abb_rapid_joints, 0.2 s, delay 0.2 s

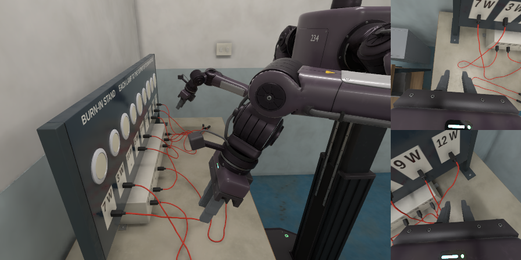R joints 9 23 27 92 -47 -69 52, 550 -504 188, 48 -27 -83, -48 -88 0, 26. L joints 41 82 -43 121 -71 -20 121, 465 346 258, 41 0 -91, 0 -100 0, 30. Torso joints 849. Base. Camera 495 669 596, -3 -90 -43, -100 3 -1
T_ROB_R: MoveAbsJ [8.8,23.1,26.6,91.7,-46.8,-69.5,52.2], vmax, fine, tool0;
T_ROB_R: g_MoveTo 26.0;
T_ROB_L: MoveAbsJ [40.6,81.6,-43.2,120.7,-70.6,-20.4,121.4], vmax, fine, tool0;
T_ROB_L: g_MoveTo 30.0;
Set_torso [849.0];
Set_base [0.0,0.0,0.0];

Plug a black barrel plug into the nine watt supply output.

T_ROB_R: MoveAbsJ [-5.7,28.9,19.9,94.6,-19.7,-73.2,67.4], vmax, fine, tool0;
T_ROB_L: MoveAbsJ [40.7,81.4,-43.2,120.5,-70.7,-20.5,121.3], vmax, fine, tool0;
